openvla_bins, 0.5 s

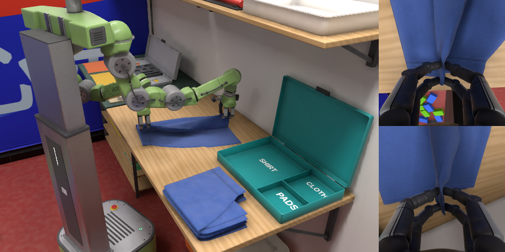R 188 -54 1802, -6 70 71, -24 -70 67, 0, tips 19 -9 143, 18 7 143, -18 7 143, -18 -7 143. L -233 2 1782, -2 81 58, 24 57 -79, 2, tips 18 10 144, 18 -8 143, -18 -9 143, -18 8 143. Base. Camera 920, -1 -87 -48

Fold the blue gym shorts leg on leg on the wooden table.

132 150 126 135 129 130 0 128 128 128 128 128 128 128 128 128 128 128 128 131 138 126 131 129 129 0 128 128 128 128 128 128 128 128 128 128 128 128 128 128 128
